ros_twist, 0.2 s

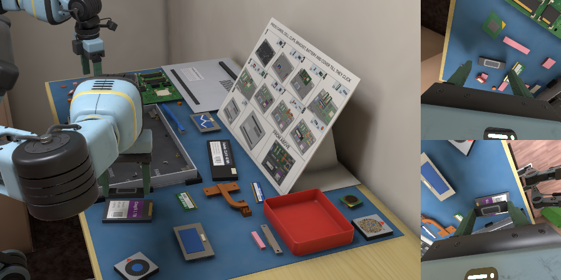R 383 -258 80, 1 -1 -100, -96 29 -1, 69. L 419 385 51, 0 1 -100, 23 -97 -1, 80. Base. Camera 223 -1200 734, 29 82 -50, 94 -33 1

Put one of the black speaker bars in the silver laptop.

right_twist: {linear: {x: -0.017, y: 0.249, z: -0.001}, angular: {x: -0.01, y: -0.01, z: 0.70}}
right_gripper: {position: 0.059}
left_twist: {linear: {x: 0.000, y: 0.000, z: 0.000}, angular: {x: 0.00, y: 0.00, z: 0.00}}
left_gripper: {position: 0.080}
cmd_vel: {linear: {x: 0.000, y: 0.000}, angular: {z: 0.00}}
